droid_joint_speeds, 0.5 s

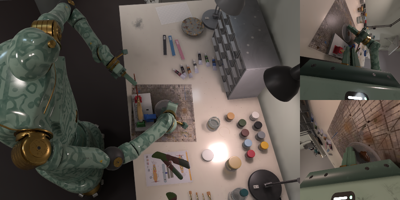R joints 58 1 -58 49 87 -50 -124, 612 80 17, 27 69 -67, -24 -62 -74, 0. L joints 11 64 -44 134 5 -31 125, 420 172 112, 72 -55 -43, 7 -56 83, 4. Torso joints 287. Base. Camera 422 -522 1354, 5 43 -90, 100 -6 3

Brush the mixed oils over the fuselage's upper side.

[0.00, 0.00, 0.00, 0.00, 0.00, 0.00, 0.00, 1.00, -0.16, 0.15, 0.15, -0.03, -0.12, 0.20, 0.08, 1.00, 0.000, 0.000, 0.000, 0.000]
